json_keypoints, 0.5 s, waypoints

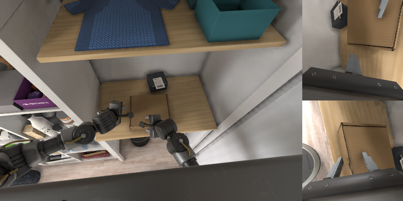R 456 -22 70, 49 35 -80, 86 -3 51, 60. L 528 107 153, 69 -22 -69, -66 21 -72, 0. Base. Head -6 57. Camera 140 -7 824, 53 -5 -85, -10 -99 0
{"right": {"points": [397.9, -64.1, 165.9, 422.0, -20.9, 49.5, 490.4, -23.3, 90.0]}, "left": {"points": [445.2, 132.9, 236.3, 521.0, 109.0, 145.8, 534.2, 104.9, 160.2]}, "base": [0.0, 0.0, 0.000], "head": [-0.100, 1.000]}

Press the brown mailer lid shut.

{"right": {"points": [398.3, -64.3, 162.3, 422.2, -21.1, 45.9, 490.6, -23.6, 86.1]}, "left": {"points": [445.1, 132.6, 235.0, 520.9, 108.8, 144.5, 534.1, 104.6, 158.9]}, "base": [-0.1, 0.0, 0.000], "head": [-0.103, 1.001]}
